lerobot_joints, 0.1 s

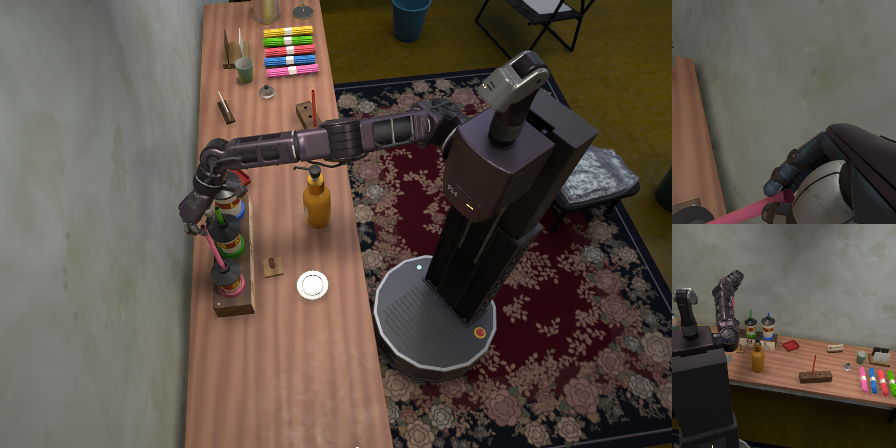R joints 113 1 129 45 75 57 127, 683 -294 1191, 0 0 -100, 99 14 0, 5, tips 12 29 105, 20 44 105, 5 49 105, -8 34 53, -17 34 48. Torso joints 765. Base. Camera 773 363 2160, -31 -42 -85, -80 59 -1
{"j1.pos": 113.3, "j2.pos": 0.6, "j3.pos": 129.2, "j4.pos": 45.4, "j5.pos": 74.6, "j6.pos": 56.7, "j7.pos": 126.8, "grip.pos": 6, "thumb_x.pos": 12.1, "thumb_y.pos": 28.8, "thumb_z.pos": 104.5, "index_x.pos": 20.3, "index_y.pos": 43.7, "index_z.pos": 105.0, "middle_x.pos": 4.9, "middle_y.pos": 49.4, "middle_z.pos": 105.3, "ring_x.pos": -8.0, "ring_y.pos": 34.5, "ring_z.pos": 53.0, "little_x.pos": -17.5, "little_y.pos": 33.7, "little_z.pos": 47.8, "t1.pos": 765.5, "forward.pos": 0.0, "left.pos": 0.0, "turn_left.pos": 0.0}

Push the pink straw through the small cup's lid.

{"j1.pos": 113.2, "j2.pos": 0.4, "j3.pos": 129.4, "j4.pos": 46.1, "j5.pos": 74.8, "j6.pos": 56.2, "j7.pos": 126.2, "grip.pos": 3, "thumb_x.pos": 12.4, "thumb_y.pos": 31.4, "thumb_z.pos": 103.5, "index_x.pos": 20.1, "index_y.pos": 43.2, "index_z.pos": 104.9, "middle_x.pos": 4.9, "middle_y.pos": 47.9, "middle_z.pos": 104.7, "ring_x.pos": -8.0, "ring_y.pos": 34.4, "ring_z.pos": 52.2, "little_x.pos": -17.2, "little_y.pos": 33.7, "little_z.pos": 47.8, "t1.pos": 765.5, "forward.pos": 0.1, "left.pos": 0.1, "turn_left.pos": 0.0}
